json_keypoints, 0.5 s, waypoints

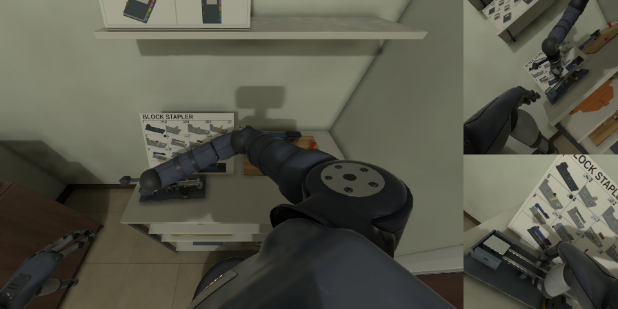R 549 -72 859, 0 4 -100, 79 -61 -2, 19, tips 15 30 124, 23 64 125, 7 64 125, -10 42 56, -22 42 51. L 424 225 957, 27 -32 -91, -58 70 -42, 96, tips 15 12 123, 21 -106 124, 4 -106 125, -13 -107 122, -28 -104 102. Base. Head -41 49. Camera 110 -51 1468, 49 -42 -76, -65 -76 0
{"right": {"points": [548.2, -76.9, 979.1, 533.3, -60.6, 859.6, 564.1, -84.4, 858.8], "thumb": [14.6, 29.9, 124.1], "index": [22.9, 63.6, 125.4], "middle": [6.8, 63.9, 124.9], "ring": [-10.0, 42.1, 56.2], "little": [-21.8, 41.8, 51.0]}, "left": {"points": [391.4, 263.4, 1065.2, 390.6, 264.9, 931.9, 458.0, 184.3, 981.1], "thumb": [15.1, 12.0, 123.1], "index": [21.1, -105.7, 124.2], "middle": [4.0, -106.2, 125.3], "ring": [-12.5, -106.9, 121.5], "little": [-28.1, -104.4, 102.2]}, "base": [0.0, 0.0, 0.000], "head": [-0.707, 0.862]}

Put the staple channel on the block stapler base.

{"right": {"points": [548.8, -77.6, 977.4, 540.4, -65.3, 857.7, 559.3, -79.8, 857.3], "thumb": [18.9, 62.1, 110.3], "index": [20.8, 46.0, 119.0], "middle": [5.2, 48.5, 118.2], "ring": [-10.5, 41.6, 56.8], "little": [-21.2, 41.0, 51.7]}, "left": {"points": [390.8, 263.6, 1065.4, 390.2, 265.1, 932.1, 457.5, 184.4, 981.4]}, "base": [0.1, 0.0, 0.000]}
